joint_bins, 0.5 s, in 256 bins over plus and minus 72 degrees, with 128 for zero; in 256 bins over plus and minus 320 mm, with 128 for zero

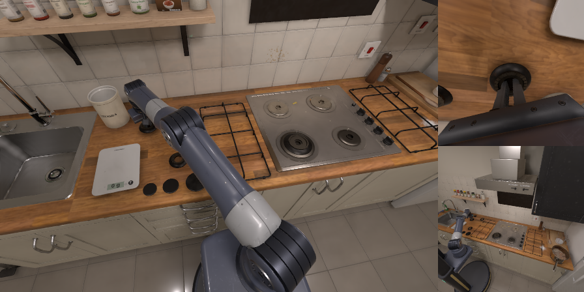R joints -30 78 18 -1 70 1, 702 365 30, 22 11 -97, -48 88 -1, 12. Torso joints 566. Base. Head -10 52. Camera 17 142 675, 61 -11 -79, -17 -99 0

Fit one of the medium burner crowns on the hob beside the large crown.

142 108 159 126 118 134 32 128 128 128 128 128 128
